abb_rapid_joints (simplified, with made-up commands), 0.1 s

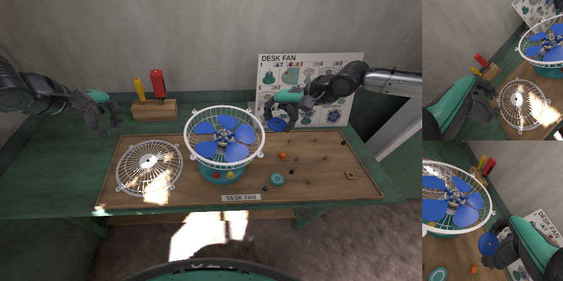R joints 101 63 -114 106 85 -37 7, 501 -206 1027, 1 0 -100, 79 61 0, 55, tips 15 10 125, 24 79 126, 6 80 126, -10 41 62, -22 40 56. L joints 63 86 -64 133 64 -60 40, 410 253 1090, 0 0 -100, -98 22 0, 23, tips 15 -28 124, 24 -66 125, 7 -65 126, -10 -40 66, -21 -39 60. Torso joints 374. Base. Head 0 49. Camera 87 0 1428, 64 0 -77, 0 -100 0
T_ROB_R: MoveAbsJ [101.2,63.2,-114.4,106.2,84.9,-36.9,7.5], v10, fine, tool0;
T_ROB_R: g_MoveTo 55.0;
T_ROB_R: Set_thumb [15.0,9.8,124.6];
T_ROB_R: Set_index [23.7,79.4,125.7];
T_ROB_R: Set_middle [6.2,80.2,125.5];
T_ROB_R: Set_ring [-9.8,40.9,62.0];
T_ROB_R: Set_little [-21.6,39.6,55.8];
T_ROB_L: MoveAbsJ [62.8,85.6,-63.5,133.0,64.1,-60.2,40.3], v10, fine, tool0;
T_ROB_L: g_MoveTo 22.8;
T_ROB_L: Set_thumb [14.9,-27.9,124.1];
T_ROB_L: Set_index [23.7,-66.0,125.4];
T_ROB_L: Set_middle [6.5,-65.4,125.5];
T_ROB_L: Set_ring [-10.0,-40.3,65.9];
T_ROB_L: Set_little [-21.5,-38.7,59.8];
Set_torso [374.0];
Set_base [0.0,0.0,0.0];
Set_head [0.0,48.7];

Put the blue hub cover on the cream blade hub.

T_ROB_R: MoveAbsJ [103.3,57.5,-112.5,106.3,83.5,-40.2,14.8], v300, fine, tool0;
T_ROB_R: g_MoveTo 40.0;
T_ROB_R: Set_thumb [15.1,13.7,124.6];
T_ROB_R: Set_index [23.6,77.7,125.6];
T_ROB_R: Set_middle [6.2,79.0,125.3];
T_ROB_R: Set_ring [-9.9,40.5,62.3];
T_ROB_R: Set_little [-21.3,39.5,56.0];
T_ROB_L: MoveAbsJ [62.8,85.6,-63.6,132.9,64.2,-60.1,40.2], v10, fine, tool0;
T_ROB_L: g_MoveTo 22.4;
T_ROB_L: Set_thumb [15.0,-28.3,124.0];
T_ROB_L: Set_middle [6.5,-65.0,125.5];
T_ROB_L: Set_ring [-10.0,-40.9,65.7];
T_ROB_L: Set_little [-21.2,-38.6,59.1];
Set_base [-0.1,0.0,0.0];
Set_head [0.0,48.6];
